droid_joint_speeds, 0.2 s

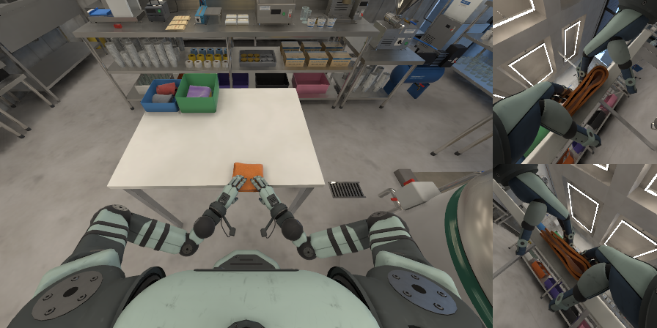R joints 44 40 60 117 -72 20 -149, 412 -43 790, 65 38 -66, 57 33 75, 81, tips 12 -9 103, 18 87 105, 3 88 105, -10 88 102. L joints 48 37 57 116 -73 23 -147, 413 26 792, 62 -40 -67, -58 34 -74, 81, tips 13 9 104, 18 -88 105, 3 -88 105, -11 -88 102. Torso joints 688. Base. Head 0 56. Camera 124 0 1409, 56 0 -83, 0 -100 0

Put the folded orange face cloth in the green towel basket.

[0.06, 0.05, 0.00, 0.05, 0.04, 0.03, 0.03, 0.00, 0.000, 0.000, 0.000, 0.000, 0.000, 0.000, 0.000, 0.000, 0.000, 0.000, 0.000, 0.000, -0.02, -0.02, 0.03, 0.03, -0.09, 0.03, -0.11, 0.00, 0.000, 0.000, 0.000, 0.000, 0.000, 0.000, 0.000, 0.000, 0.000, 0.000, 0.000, 0.000, 0.000, 0.000, 0.000, 0.00, 0.00, 0.00]
